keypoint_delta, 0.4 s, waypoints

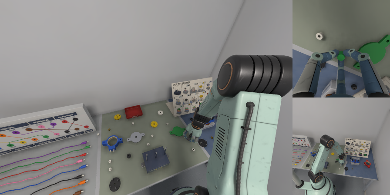R 310 672 351, 0 100 -1, -30 1 95, 14, tips 0 -15 146, 12 7 147, -14 8 146. Base. Camera 700, 0 64 77, 100 0 0

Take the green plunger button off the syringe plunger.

R499511499496500513504500487t500506497i493497497m507495497 B500500500
